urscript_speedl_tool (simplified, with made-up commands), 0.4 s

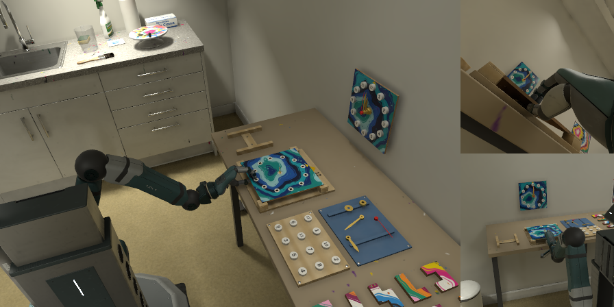R 5 848 949, 89 39 23, 38 -92 10, 8, tips 16 33 123, 21 56 124, 6 57 124. Base. Camera 872, -5 61 79, 100 9 0

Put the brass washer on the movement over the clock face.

speedl(in_tool([-0.004, 0.022, -0.073, 0.17, -0.01, 0.01]), a=5)
rq_move(225)
set_thumb([0.000, 0.003, -0.001])
set_index([0.000, 0.006, 0.000])
set_middle([0.000, 0.008, 0.000])
set_base([0.000, 0.000, 0.000])
